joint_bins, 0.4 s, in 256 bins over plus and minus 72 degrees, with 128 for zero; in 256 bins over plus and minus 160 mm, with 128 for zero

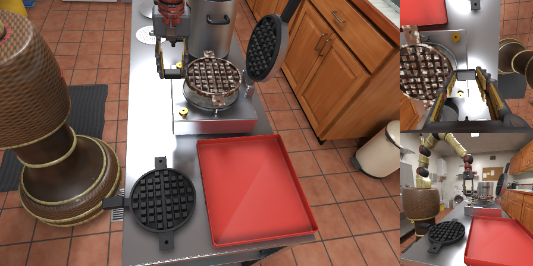R joints 29 19 28 90 0 43 -102, 544 -276 973, 0 0 -100, -95 30 0, 52. Torso joints 261. Camera 361 -826 1445, 29 51 -81, 92 -39 8

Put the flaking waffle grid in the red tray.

140 130 127 124 128 130 116 70 128
